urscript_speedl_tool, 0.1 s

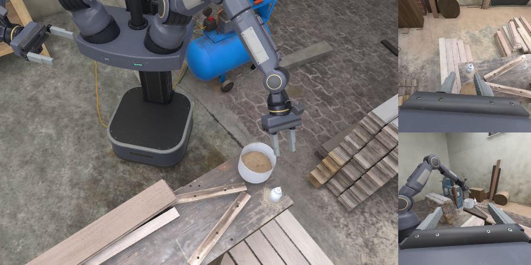R -398 629 719, 96 7 -25, -25 -2 -97, 110. L 290 822 490, 21 76 -62, -94 -2 -33, 44. Camera 1013, 2 83 56, 100 -3 0

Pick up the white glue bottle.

speedl(in_tool([0.000, 0.000, 0.000, 0.00, 0.00, 0.00]), a=5) # right
rq_move(0) # right
speedl(in_tool([0.026, 0.093, 0.153, 0.25, -0.43, -0.21]), a=5) # left
rq_move(152) # left
